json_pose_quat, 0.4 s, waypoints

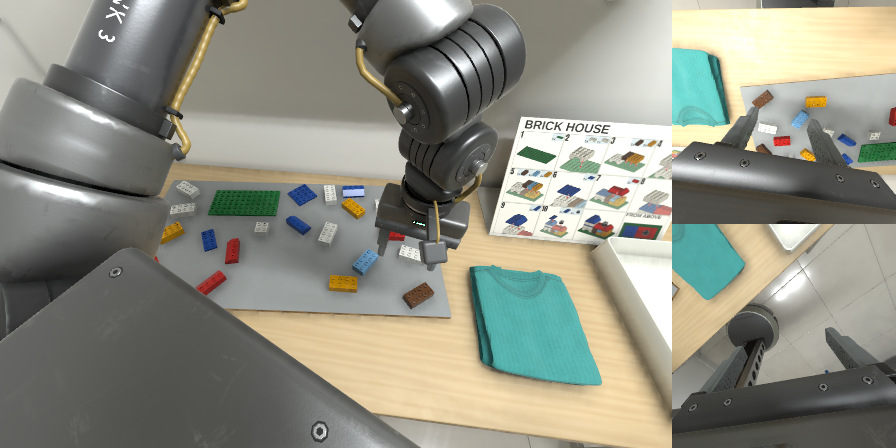R 312 -414 337, 0 0 -100, 0 -100 0, 110. L 390 79 245, 0 0 -100, -20 98 0, 69. Base. Head 32 51. Camera 114 40 637, 53 33 -78, 53 -85 0
{"right": {"position": [0.312, -0.414, 0.337], "rotation": [0.000, 1.000, 0.000, 0.000], "gripper": 0.110}, "left": {"position": [0.390, 0.079, 0.245], "rotation": [0.001, 0.100, -0.995, -0.001], "gripper": 0.069}, "base": [0.000, 0.000, 0.000], "head": [0.558, 0.891]}

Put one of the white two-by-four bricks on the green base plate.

{"right": {"position": [0.313, -0.414, 0.337]}, "left": {"position": [0.437, 0.041, 0.197], "rotation": [-0.002, 0.324, -0.946, 0.000], "gripper": 0.047}}
